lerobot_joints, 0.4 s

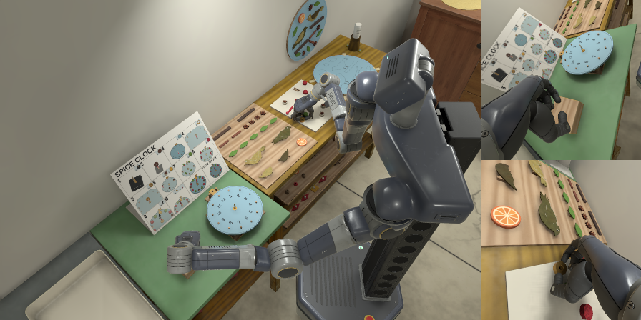R joints 88 22 -10 78 42 -98 -83, 257 -552 9, 0 0 -100, 98 20 0, 12, tips 17 27 107, 18 64 108, 6 44 70, -10 40 62, -21 40 56. L joints 15 63 -4 40 42 -103 -84, 616 218 157, 0 0 -100, -14 99 0, 9, tips 17 -30 106, 18 -64 108, 7 -44 74, -10 -40 66, -21 -39 60. Torso joints 607. Base. Camera 353 738 1296, 11 -62 -77, -99 -9 -7
{"right_j1.pos": 87.6, "right_j2.pos": 22.2, "right_j3.pos": -10.4, "right_j4.pos": 78.5, "right_j5.pos": 41.7, "right_j6.pos": -97.6, "right_j7.pos": -83.0, "right_grip.pos": 12, "right_thumb_x.pos": 17.5, "right_thumb_y.pos": 27.1, "right_thumb_z.pos": 106.6, "right_index_x.pos": 17.7, "right_index_y.pos": 64.1, "right_index_z.pos": 107.7, "right_middle_x.pos": 6.5, "right_middle_y.pos": 43.7, "right_middle_z.pos": 69.9, "right_ring_x.pos": -9.6, "right_ring_y.pos": 40.3, "right_ring_z.pos": 61.9, "right_little_x.pos": -20.8, "right_little_y.pos": 39.9, "right_little_z.pos": 56.0, "left_j1.pos": 14.5, "left_j2.pos": 63.3, "left_j3.pos": -4.2, "left_j4.pos": 40.5, "left_j5.pos": 41.9, "left_j6.pos": -102.8, "left_j7.pos": -84.4, "left_grip.pos": 9, "left_thumb_x.pos": 17.3, "left_thumb_y.pos": -29.9, "left_thumb_z.pos": 106.0, "left_index_x.pos": 17.7, "left_index_y.pos": -64.2, "left_index_z.pos": 107.8, "left_middle_x.pos": 6.5, "left_middle_y.pos": -43.6, "left_middle_z.pos": 73.9, "left_ring_x.pos": -9.9, "left_ring_y.pos": -40.3, "left_ring_z.pos": 66.3, "left_little_x.pos": -21.1, "left_little_y.pos": -38.7, "left_little_z.pos": 59.6, "t1.pos": 607.4, "forward.pos": 0.0, "left.pos": 0.0, "turn_left.pos": 0.0}

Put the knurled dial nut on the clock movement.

{"right_j1.pos": 84.8, "right_j2.pos": 16.4, "right_j3.pos": -12.4, "right_j4.pos": 91.6, "right_j5.pos": 42.5, "right_j6.pos": -105.2, "right_j7.pos": -81.3, "right_grip.pos": 0, "right_thumb_x.pos": 18.0, "right_thumb_y.pos": 34.2, "right_thumb_z.pos": 104.2, "right_index_x.pos": 19.0, "right_index_y.pos": 56.3, "right_index_z.pos": 104.5, "right_middle_x.pos": 6.5, "right_middle_y.pos": 43.7, "right_middle_z.pos": 65.4, "right_ring_x.pos": -9.6, "right_ring_y.pos": 40.7, "right_ring_z.pos": 57.6, "right_little_x.pos": -20.9, "right_little_y.pos": 39.9, "right_little_z.pos": 53.7, "left_j1.pos": 14.5, "left_j2.pos": 63.3, "left_j3.pos": -4.3, "left_j4.pos": 40.4, "left_j5.pos": 41.9, "left_j6.pos": -102.8, "left_j7.pos": -84.4, "left_grip.pos": 10, "left_thumb_x.pos": 17.3, "left_thumb_y.pos": -30.1, "left_thumb_z.pos": 106.0, "left_index_x.pos": 17.7, "left_index_y.pos": -64.3, "left_index_z.pos": 107.8, "left_middle_x.pos": 6.5, "left_middle_y.pos": -43.5, "left_middle_z.pos": 73.4, "left_ring_x.pos": -10.0, "left_ring_y.pos": -40.4, "left_ring_z.pos": 66.0, "left_little_x.pos": -20.7, "left_little_y.pos": -38.7, "left_little_z.pos": 59.6, "t1.pos": 607.4, "forward.pos": 0.0, "left.pos": 0.1, "turn_left.pos": 0.0}
